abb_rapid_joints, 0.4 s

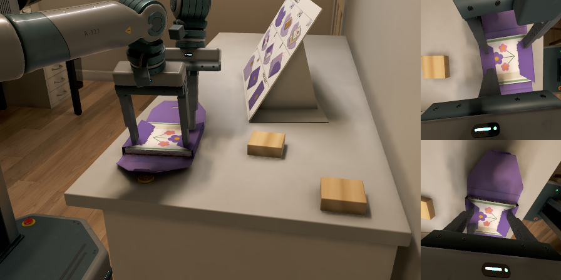R joints 87 45 -88 105 96 -79 -34, 595 -183 853, -1 24 -97, -100 -6 0, 97. L joints 112 -1 -129 80 -49 47 151, 643 -110 853, 2 -25 -97, -100 -5 0, 0. Torso joints 600. Base. Camera 848 -934 1224, -17 88 -44, 98 18 -2
T_ROB_R: MoveAbsJ [87.4,44.8,-87.6,104.6,95.8,-79.3,-34.2], vmax, fine, tool0;
T_ROB_R: g_MoveTo 97.5;
T_ROB_L: MoveAbsJ [112.3,-0.6,-128.7,79.6,-48.7,46.6,151.3], vmax, fine, tool0;
T_ROB_L: g_MoveTo 0.0;
Set_torso [600.5];
Set_base [0.0,0.0,0.0];

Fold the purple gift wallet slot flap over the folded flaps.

T_ROB_R: MoveAbsJ [87.2,44.8,-87.7,104.7,95.5,-79.1,-34.1], vmax, fine, tool0;
T_ROB_L: MoveAbsJ [114.9,4.0,-127.9,85.1,-48.5,45.2,151.0], vmax, fine, tool0;
T_ROB_L: g_MoveTo 0.3;
